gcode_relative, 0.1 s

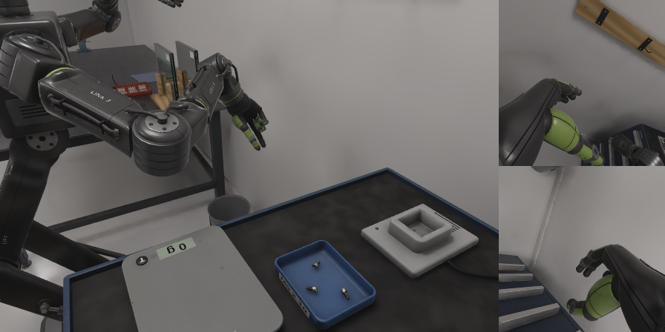R 497 -290 172, 22 -63 -74, 56 70 -43, 46, tips 15 16 124, 24 77 125, 7 77 125, -10 41 66, -21 39 60. L 396 97 524, 25 -84 -48, -91 -37 17, 96, tips 15 12 123, 21 -106 124, 4 -106 125, -13 -107 122, -28 -104 102. Camera 139 -955 553, 38 77 -51, 89 -45 -1

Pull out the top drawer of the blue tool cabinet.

T1 G91 G1 X1.4 Y-7.5 Z-3.3 A-4.6 B1.0 C3.7 S46.1
